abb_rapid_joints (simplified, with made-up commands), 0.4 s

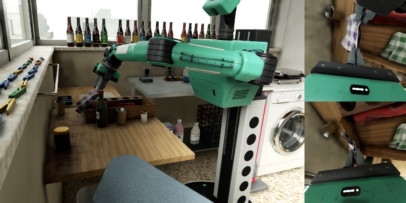R joints 92 74 -92 113 -93 53 -42, 604 -346 156, 49 34 -80, -87 22 -44, 9. L joints 99 -12 -97 73 76 -72 -6, 606 -255 161, 42 -17 -89, -90 4 -43, 3. Torso joints 591. Camera 827 925 450, -38 -88 -28, -92 39 3
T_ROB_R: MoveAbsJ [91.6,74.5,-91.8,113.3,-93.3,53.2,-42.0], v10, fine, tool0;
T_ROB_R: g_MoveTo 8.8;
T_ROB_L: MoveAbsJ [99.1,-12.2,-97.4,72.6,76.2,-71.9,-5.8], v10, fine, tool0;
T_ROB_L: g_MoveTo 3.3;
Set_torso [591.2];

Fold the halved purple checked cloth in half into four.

T_ROB_R: MoveAbsJ [89.0,76.7,-92.9,116.8,-94.5,52.6,-40.3], v150, fine, tool0;
T_ROB_R: g_MoveTo 1.1;
T_ROB_L: MoveAbsJ [96.7,-11.7,-98.2,76.7,75.8,-72.3,-2.1], v150, fine, tool0;
T_ROB_L: g_MoveTo 0.0;
